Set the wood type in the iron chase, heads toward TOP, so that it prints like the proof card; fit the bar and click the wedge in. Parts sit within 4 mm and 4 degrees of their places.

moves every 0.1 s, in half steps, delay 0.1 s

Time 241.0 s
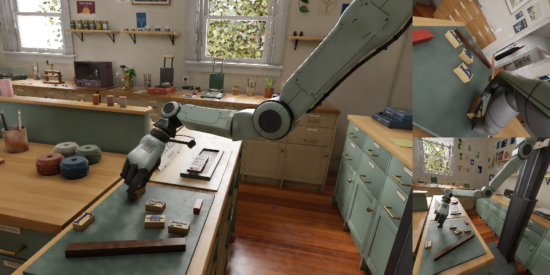C518 R450600431464593505469493405028t520522648i520587650m508553587r487549578e546537411

R520450529499516499500m500500496r500500496
R538458550497528497500t501516497i502485497m500500496r500500497
R548468564499536499500m500500496r500500497
R548476567499538499500m500500496r500500497
R548484567497538500500m500500496r500501497
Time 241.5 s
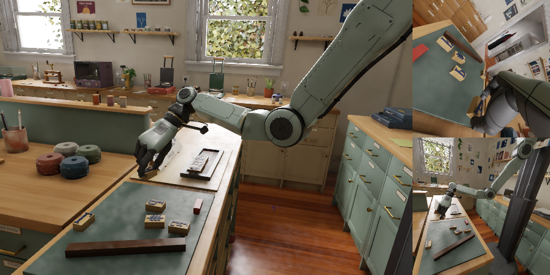C518 R460589444468594512446492416027t520523648i520586650m508553581r487549572e556542410

R546488568497538500500m500500496r500501497
R548490567499538499500
R546492568500540497500m500501498r500501498
R546496568498540496500
R545498567500538497500m500501499r499501498
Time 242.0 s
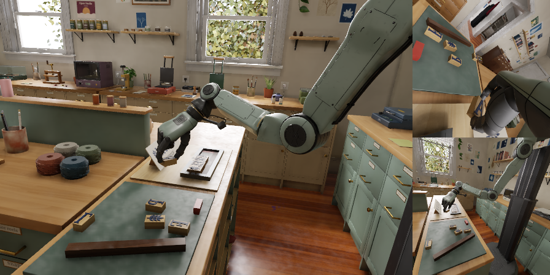C518 R473587464475595521419491442028t520523648i520586650m508554576r487550569e566546410

R545502567500538497500
R546502568500538497500
R545502567501538499500
R543504566503538497500
R543506566503538497500
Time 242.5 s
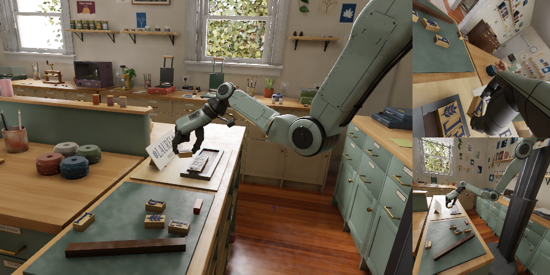C518 R486588482486595527403493475028t520523648i520586650m508554576r486551567e572547410

R545506567504540498500
R545506567504540498500
R543504566506538500500
R541506566507536498500
R539508559507534498500
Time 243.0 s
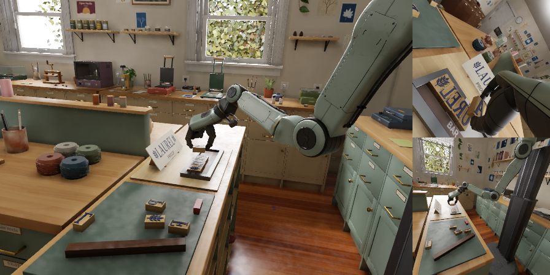C518 R499589501498594533401494511028t520523648i520586650m508554576r486551567e574548411

R525514541506524500500
R512520519504512501500
R503516505
R500510500
hold
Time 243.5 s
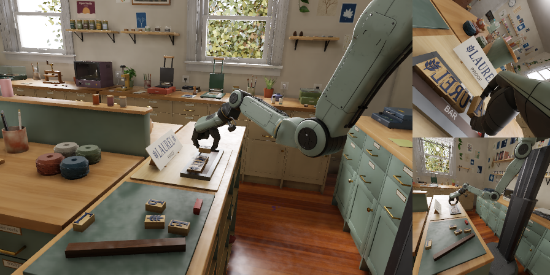C518 R503593507502593536403493522028t520523648i520586650m508554576r486551567e575548410

hold
hold
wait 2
R500512503501502499500
R499524504503502497500
R497528503
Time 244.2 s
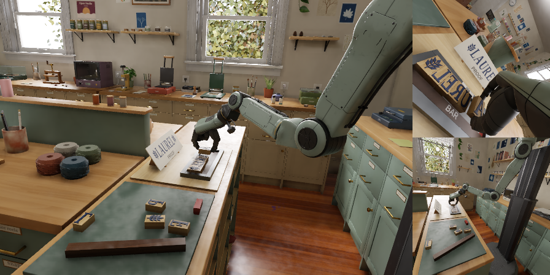C518 R503596508503593537403494523028t520523648i520586650m508554576r486551567e575548410

R496524499
R497518497
R498510496
hold
R499502499
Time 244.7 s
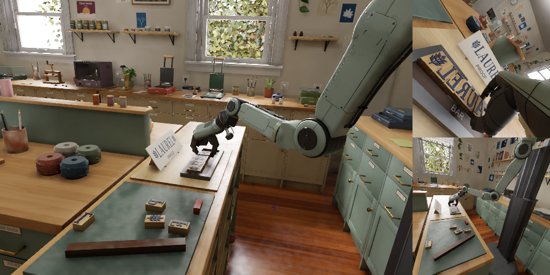C518 R502600507503593537403494523028t520523648i520586650m508554576r486551567e575548410

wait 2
Rt500512498i501489498r500501500
Rt500504500i500496500r500501500
R500504500t500499500i500501500r500499500
Rr500499500
hold
R500502500t501500500i500501500
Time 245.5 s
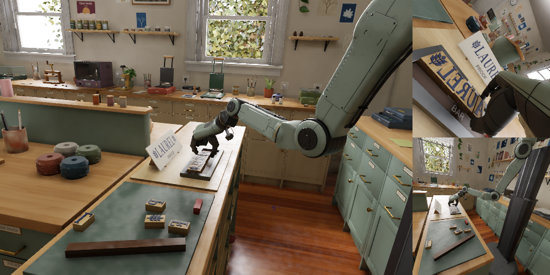C518 R502600507503593537403494523031t520521649i519588650m508554576r486551567e575548410

R500500500t500498500i500504500
R497494500t500494500i501509500m500499504r500499504
R494474497t500491500i501514500m500499507r500499506
R491458489500496500500t500491500i500511500m500500507r501498509
R477464460496484502500i499505500m500500507r501499507
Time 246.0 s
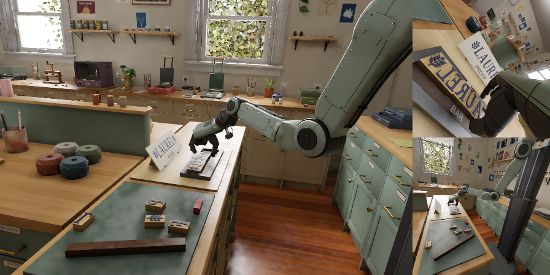C518 R501596507503593537403494523044t520513649i520600650m508553581r486549572e575548410

R458476430493472502500t499498500m500500506r500499505
R449484416495466503500m500499505
R447486415495466503500r500500502
R447486415495466503500
R447486415496464504500
